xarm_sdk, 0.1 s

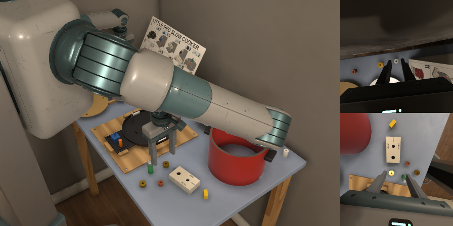R 331 -165 85, 0 0 -100, -97 26 0, 70. L 747 415 63, 4 13 -99, 95 -33 0, 33. Base. Camera -306 -674 961, 62 46 -64, 58 -81 -2
right.set_servo_cartesian([331.1, -164.9, 84.8, 180.0, 0.0, -105.0])
right.set_gripper_position(468)
left.set_servo_cartesian([746.8, 414.6, 63.3, -179.9, -8.0, 70.9])
left.set_gripper_position(222)
base.move(0.0, 0.0, 0.0)

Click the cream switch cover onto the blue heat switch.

right.set_servo_cartesian([333.2, -235.5, 69.1, 179.9, 0.0, -100.0])
left.set_servo_cartesian([746.9, 414.6, 63.2, -179.9, -8.0, 70.9])
base.move(0.1, -0.1, 0.0)
